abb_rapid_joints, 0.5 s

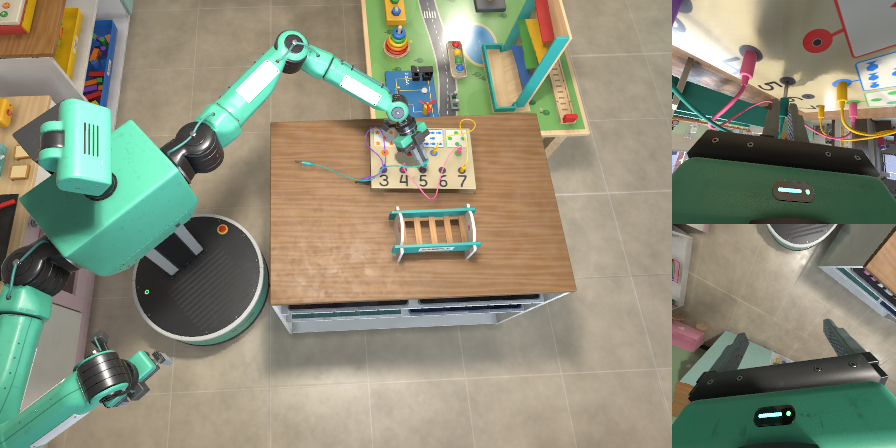R joints 98 46 -64 116 -70 115 -104, 458 -203 386, 0 0 -100, 0 100 0, 110. L joints 92 104 -113 79 130 -32 -52, 443 812 94, 71 -1 -71, 2 100 1, 12. Torso joints 604. Base. Camera 770 72 1491, -24 25 -94, 69 72 1
T_ROB_R: MoveAbsJ [97.7,45.6,-64.1,116.3,-69.8,115.0,-103.5], vmax, fine, tool0;
T_ROB_R: g_MoveTo 110.0;
T_ROB_L: MoveAbsJ [91.9,104.0,-113.1,78.7,130.3,-32.3,-52.0], vmax, fine, tool0;
T_ROB_L: g_MoveTo 12.5;
Set_torso [604.2];
Set_base [0.0,0.0,0.0];

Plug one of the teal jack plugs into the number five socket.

T_ROB_R: MoveAbsJ [97.7,45.5,-64.2,116.2,-69.8,115.0,-103.6], vmax, fine, tool0;
T_ROB_L: MoveAbsJ [93.6,102.9,-117.1,77.1,134.6,-30.8,-55.8], vmax, fine, tool0;
T_ROB_L: g_MoveTo 0.4;
